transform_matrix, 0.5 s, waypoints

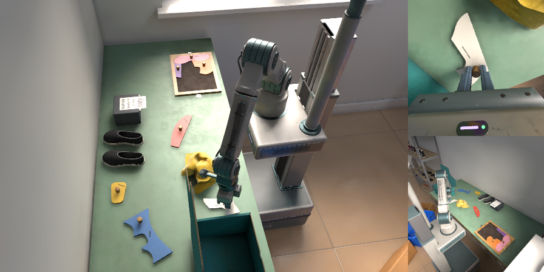R 329 421 824, -9 4 -99, -47 -89 1, 16. Base. Camera 535 1014 1936, -12 -63 -77, -99 16 1
matrix: 0.880 -0.465 -0.094 0.329 -0.463 -0.885 0.043 0.421 -0.104 0.006 -0.995 0.824; gripper: 0.016
base: 0.000 0.000 0.000

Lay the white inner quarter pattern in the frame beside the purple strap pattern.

matrix: 0.899 -0.427 -0.095 0.331 -0.425 -0.904 0.041 0.400 -0.103 0.004 -0.995 0.917; gripper: 0.000
